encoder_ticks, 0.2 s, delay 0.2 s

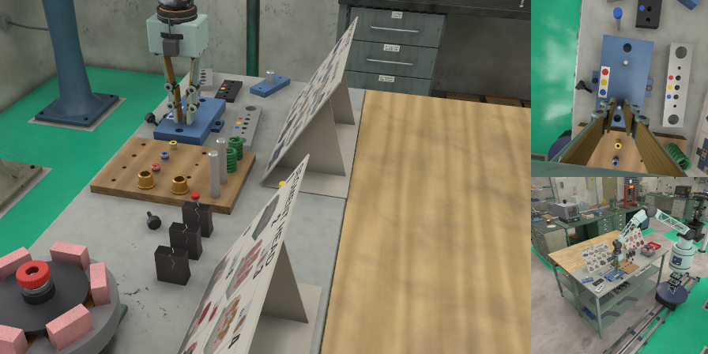R joints 26 57 83 0 41 -26, 850 -392 910, 0 0 -100, 1 -100 0, 21. Torso joints 225. Base. Camera -253 -853 1515, 81 18 -56, 23 -97 2
2339,2691,2987,2050,2514,1750,21,225,0,0,2048

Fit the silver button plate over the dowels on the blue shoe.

2339,2688,2988,2050,2516,1749,22,225,0,0,2048
